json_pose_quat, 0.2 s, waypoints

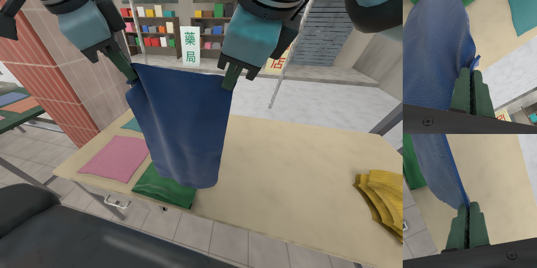R 405 38 1307, 47 23 -85, 88 -12 45, 3. L 402 249 1306, 47 -2 -88, 69 64 35, 3. Base. Head 15 42. Camera 147 23 1401, 72 19 -67, 26 -97 0
{"right": {"position": [0.405, 0.038, 1.307], "rotation": [0.079, 0.704, 0.657, 0.259], "gripper": 0.003}, "left": {"position": [0.402, 0.249, 1.306], "rotation": [0.221, 0.416, 0.877, 0.096], "gripper": 0.003}, "base": [0.000, 0.000, 0.000], "head": [0.263, 0.732]}

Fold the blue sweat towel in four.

{"right": {"position": [0.406, 0.037, 1.307], "rotation": [0.079, 0.703, 0.657, 0.260], "gripper": 0.000}, "left": {"position": [0.402, 0.248, 1.306], "gripper": 0.005}, "base": [-0.007, 0.017, 0.000], "head": [0.263, 0.730]}
